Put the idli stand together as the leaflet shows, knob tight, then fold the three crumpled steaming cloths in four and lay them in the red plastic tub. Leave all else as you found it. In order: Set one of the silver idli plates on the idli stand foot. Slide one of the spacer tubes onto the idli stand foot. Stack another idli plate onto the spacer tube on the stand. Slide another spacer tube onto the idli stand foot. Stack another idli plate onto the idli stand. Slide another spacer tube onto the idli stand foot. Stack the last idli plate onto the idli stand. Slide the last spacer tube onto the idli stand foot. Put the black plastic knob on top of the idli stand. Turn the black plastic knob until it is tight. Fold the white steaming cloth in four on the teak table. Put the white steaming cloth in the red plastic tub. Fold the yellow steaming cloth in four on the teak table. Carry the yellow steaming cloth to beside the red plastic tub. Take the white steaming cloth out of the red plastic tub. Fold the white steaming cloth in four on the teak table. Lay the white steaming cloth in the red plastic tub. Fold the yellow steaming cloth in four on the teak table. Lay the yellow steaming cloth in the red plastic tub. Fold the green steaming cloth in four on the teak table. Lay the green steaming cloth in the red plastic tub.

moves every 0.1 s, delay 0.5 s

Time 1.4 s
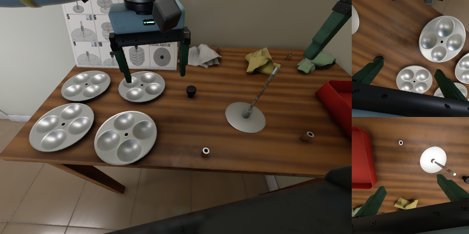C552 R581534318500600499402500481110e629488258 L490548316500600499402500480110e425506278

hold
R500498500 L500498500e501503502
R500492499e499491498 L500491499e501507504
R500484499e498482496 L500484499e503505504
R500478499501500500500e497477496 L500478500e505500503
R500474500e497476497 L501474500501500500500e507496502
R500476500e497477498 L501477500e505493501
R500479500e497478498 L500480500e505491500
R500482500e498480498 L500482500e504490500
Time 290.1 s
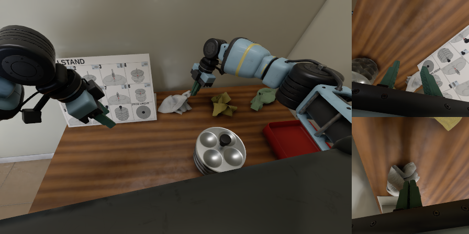C552 R520612371469594486543500410002e584553317 L450582309520597513445500584046e377547262

R492471483500503500500 L486503496501506498500
R492471483499503500500 L487504496501505498500
R492472483499503500500e506485499 L487504496501505499500
R491473484500504500500 L487503496500504499500
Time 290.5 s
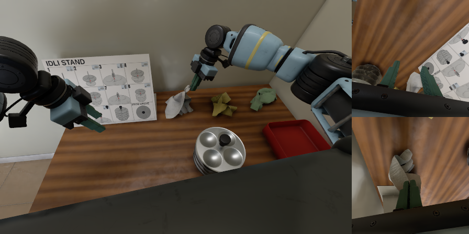C552 R518599364468594487538500408002e590547316 L443584308524596512453500588046e372549255

R490473483500504500500 L488503497500504499503
R489471483500504501500 L488503497501504499500
R489473482499504500500 L489503496501504498500
R489474482499504500500 L489503497500503498500
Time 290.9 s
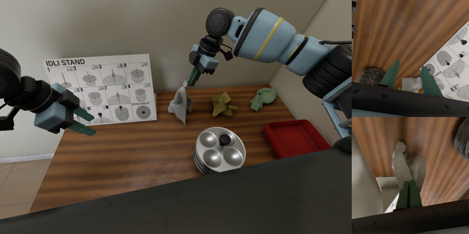C552 R515586357468594489534500406002e593542315 L437585306527596512461500592046e368550248

R488475482500504500500 L489503497500503499500
R489477483500504500500e497486500 L491502497500504499500
R490481485499503500500e496487500 L493502498501503499500
R492486488499502500500e497491500 L495502499501502499500
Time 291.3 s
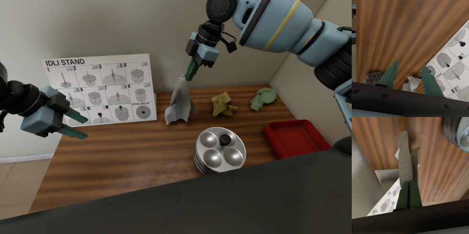C552 R510573349467594491527500404002e594536315 L432586304530595511467500594049e365550242

R493489491500502501500 L496501499500502500500
R497494496
hold
R500500500
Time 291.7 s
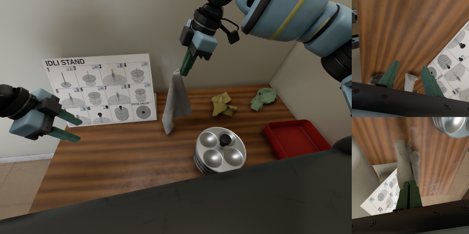C552 R505563342467594493522500402002e592530315 L428587303532594510472500596049e364550238

hold
hold
hold
hold
